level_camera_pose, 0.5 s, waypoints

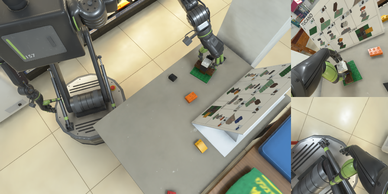R -597 1244 491, 75 63 21, -51 74 -44, 96, tips 15 -12 123, 21 106 124, 4 106 125, -13 107 122, -28 104 102. L 263 776 511, 1 100 -1, -83 1 56, 44, tips 15 -16 124, 24 -76 125, 7 -76 125, -10 -42 58, -22 -41 53. Base. Camera 1624, -1 92 40, 100 2 0
R351811373575563521449574456096t500500500i500500500m500500500r500500500l500500500 L566694378501600499417501556044t500500500i500500500m500500500r500500500l500500500 B500500500

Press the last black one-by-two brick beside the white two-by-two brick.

L570683381501600502407500537035t500494500i499504500m499503500r500502508l501502507
